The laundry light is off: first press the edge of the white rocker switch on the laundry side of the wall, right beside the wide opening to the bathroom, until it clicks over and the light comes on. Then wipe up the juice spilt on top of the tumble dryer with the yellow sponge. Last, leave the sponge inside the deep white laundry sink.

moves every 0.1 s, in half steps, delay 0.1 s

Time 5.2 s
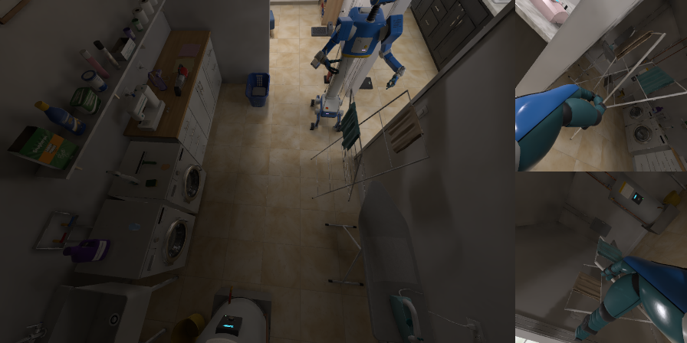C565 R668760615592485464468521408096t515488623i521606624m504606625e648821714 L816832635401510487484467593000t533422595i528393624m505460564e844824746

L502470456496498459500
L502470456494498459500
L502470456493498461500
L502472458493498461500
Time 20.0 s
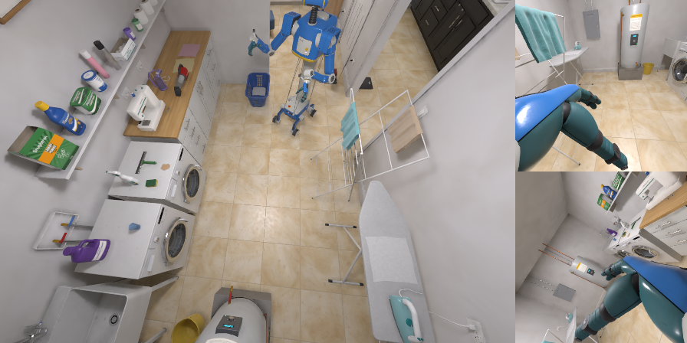C565 R486760684556484419421521442096t515488623i521606624m504606625e525821777 L590829599446582481466500594096t516512623i521394624m504394626e677830662

B533515486
B536517485
B538518484
B540519483
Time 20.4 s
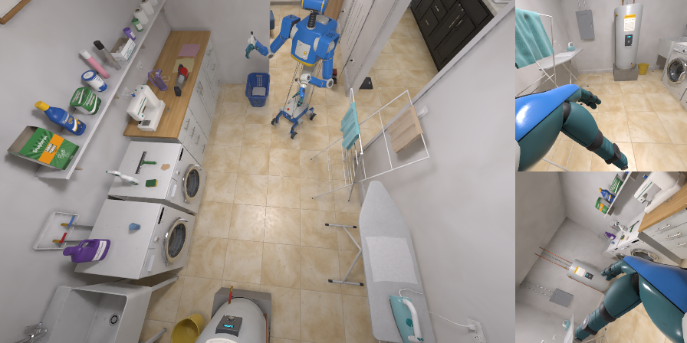C565 R479760674552484416419521445096t515488623i521606624m504606625e522821767 L579829585446582483470500596096t516512623i521394624m504394626e669830646

B543520482
B546521481
B548522480
B549523479
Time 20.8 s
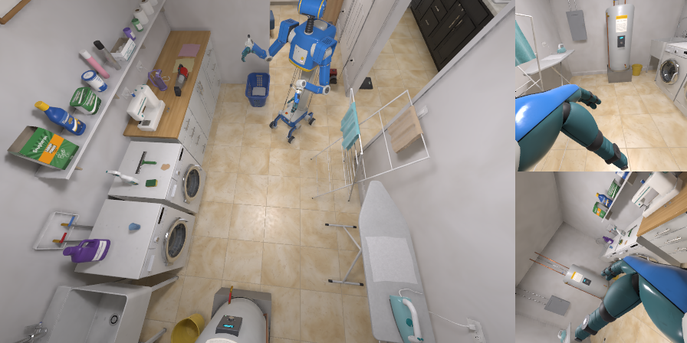C565 R469760663548484413416521450096t515488623i521606624m504606625e517821753 L564829568445582486476500597096t516512623i521394624m504394626e657830624

B552524478
B555525477
B556525477
B558526476
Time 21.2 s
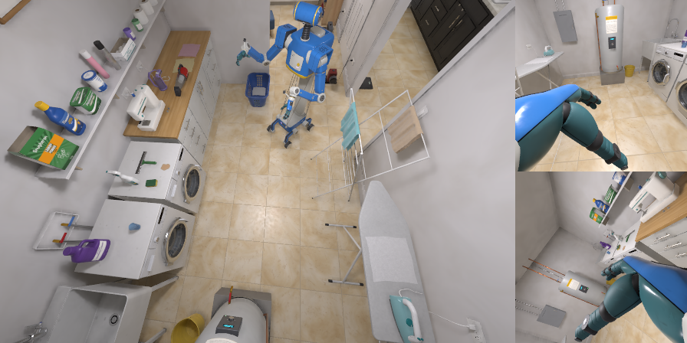C565 R454760648541485410412521457096t515488623i521606624m504606625e508821732 L542829546444582491483500599096t516512623i521394624m504394626e637830591

B559527475
B562528474
B563529473
B564529473
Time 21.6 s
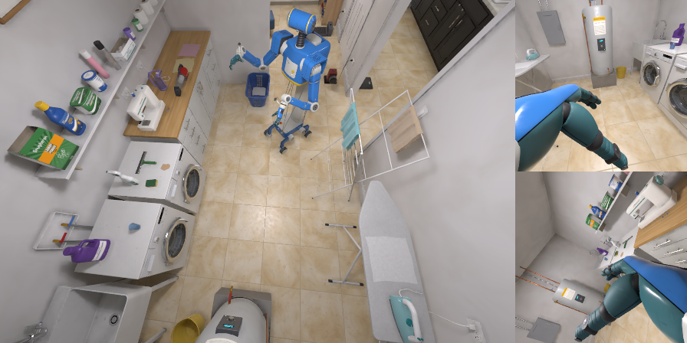C565 R438760634534485407409521464096t515488623i521606624m504606625e499821713 L517829525443582495491500600096t516512623i521394624m504394626e615830563

B565529473
B567530472
B567530472
B569531471
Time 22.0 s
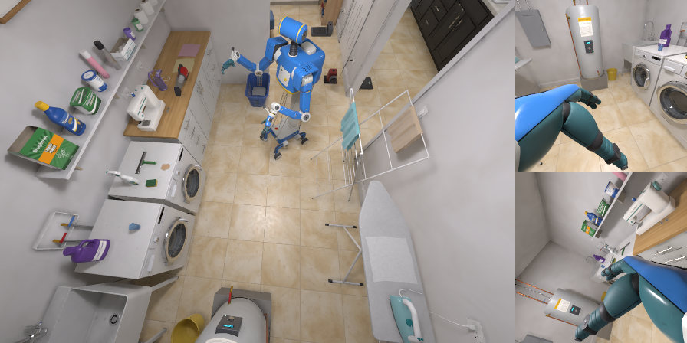C565 R419760620526485405406521471096t515488623i521606624m504606625e487821695 L489829505443582500500500600096t516512623i521394624m504394626e591830535

B569531471
B568531472
B569531471
B571532470
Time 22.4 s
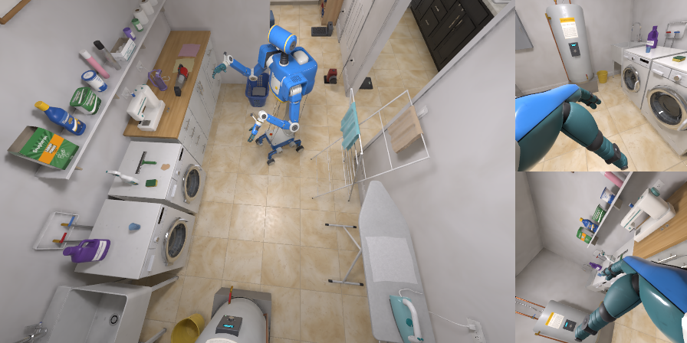C565 R401760609518485403405521479096t515488623i521606624m504606625e476821680 L462829489443582505507499600096t516512623i521394624m504394626e569830515

B570531471
B570531471
B569531471
B569531471
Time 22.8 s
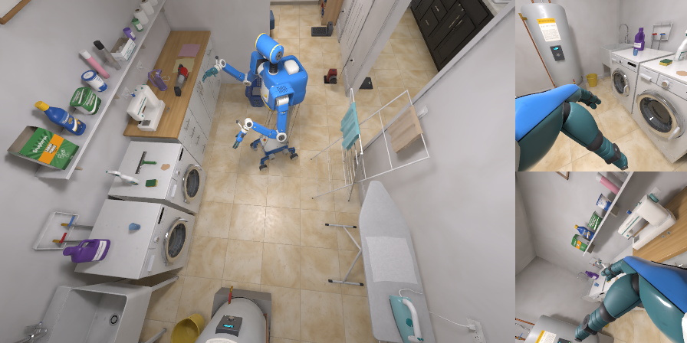C565 R376760596508485402403521488096t515488623i521606624m504606625e456821658 L425829471444582510517499598096t516512623i521394624m504394626e530830483

B568531471
B567531472
B568531472
B566529473
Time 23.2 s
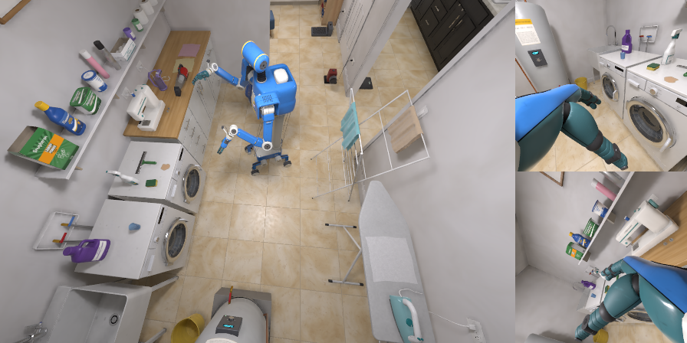C565 R357760589501485401402521496096t515488623i521606624m504606625e444821646 L396829460445582514525500597096t516512623i521394624m504394626e506830466

B566529472
B563529473
B562529474
B560527475
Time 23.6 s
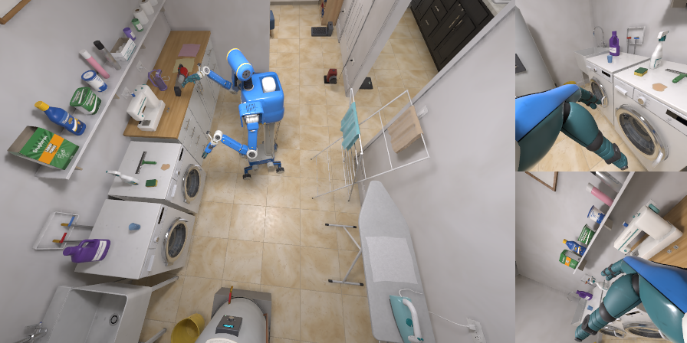C565 R333760582492485402402521505096t515488623i521606624m504606625e422821629 L360829450447582520534499594096t516512623i521394624m504394626e465830444

B560526475
B557526476
B556526477
B553524478
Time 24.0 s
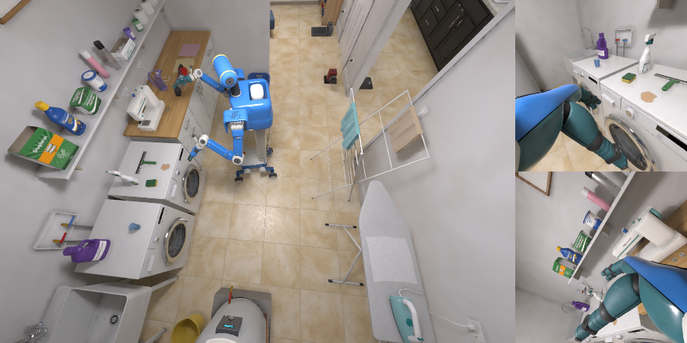C565 R313760578484485402403521512096t515488623i521606624m504606625e405821618 L330829444448582523540499591096t516512623i521394624m504394626e435830430

B552523478
B550523479
B547522480
B544521481
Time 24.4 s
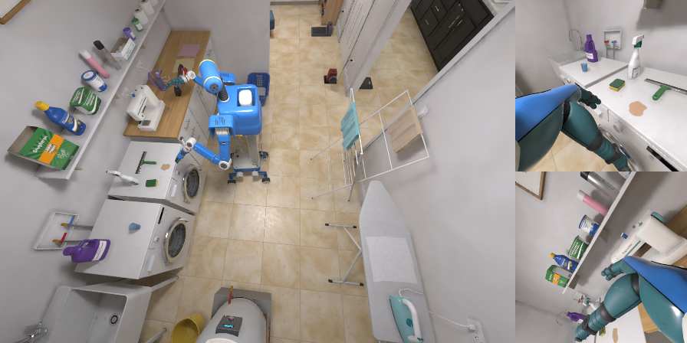C565 R297760575479485403404521518096t515488623i521606624m504606625e394821612 L307829442450582526546499589096t516512623i521394624m504394626e414830423

B543520482
B540518483
B537517484
B535516485
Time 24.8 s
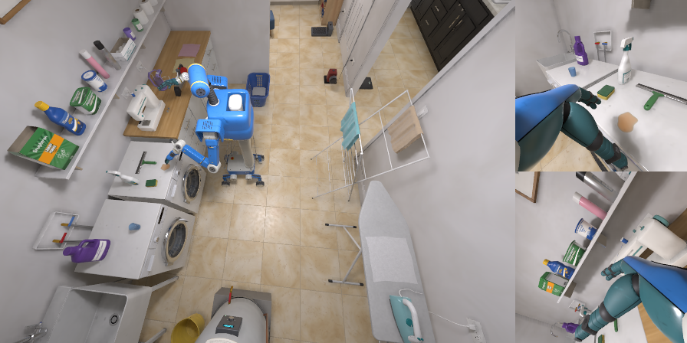C565 R281760574473485405405521523096t515488623i521606624m504606625e378821604 L283829440451582529551499586096t516512623i521394624m504394626e385830414

B533515487
B529514488
B526512489
B523511490
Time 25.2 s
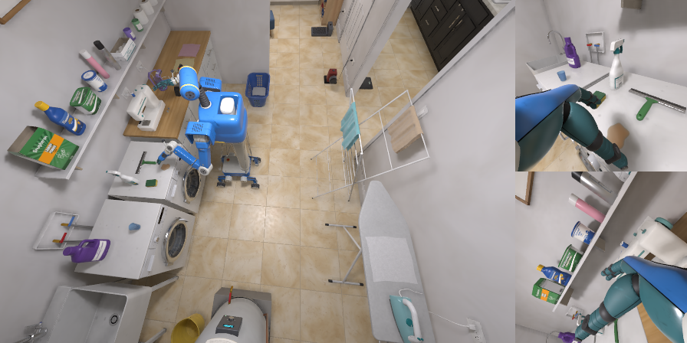C565 R272760574470485406406521527096t515488623i521606624m504606625e370821601 L269829440452582531554499584096t516512623i521394624m504394626e372830410

B520510492
B517508493
B514506494
B511505495
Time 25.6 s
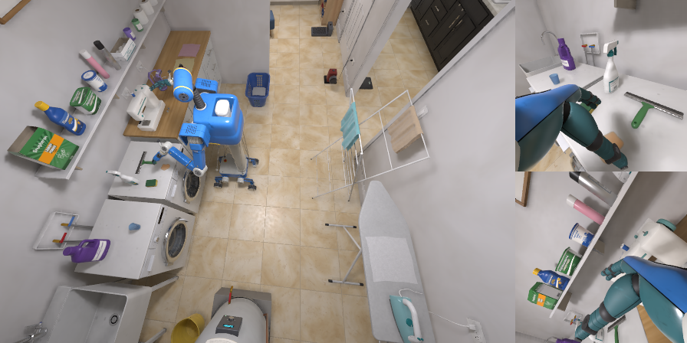C565 R265760574468485407407521529096t515488623i521606624m504606625e363821598 L258829440453582532556499583096t516512623i521394624m504394626e359830408

B508504496
B505503498
hold
hold
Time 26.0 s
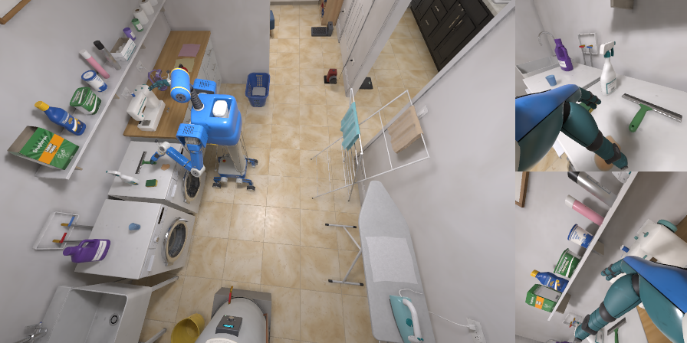C565 R263760574467485407407521530096t515488623i521606624m504606625e361821597 L255829440453582533557500582096t516512623i521394624m504394626e356830407

hold
hold
hold
hold
